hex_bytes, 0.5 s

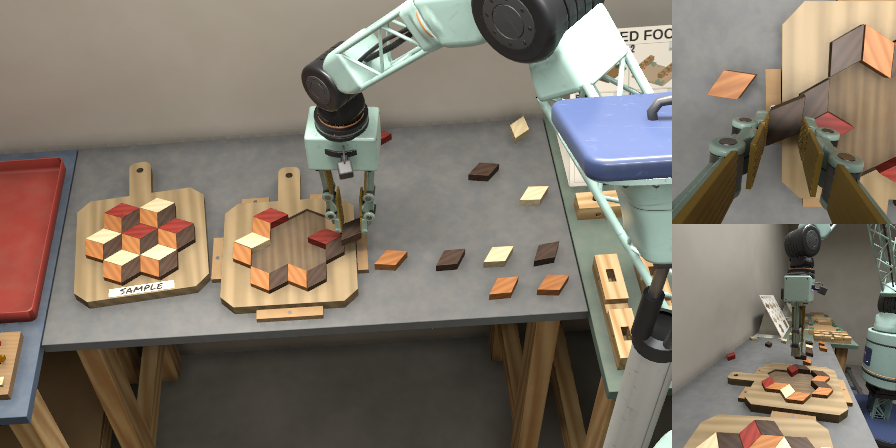R -61 1397 1212, 1 100 -1, -99 2 11, 33. Base. Camera 2285, -5 76 65, 100 6 0

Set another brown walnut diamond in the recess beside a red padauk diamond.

65FB958877FC802667DC8800800800
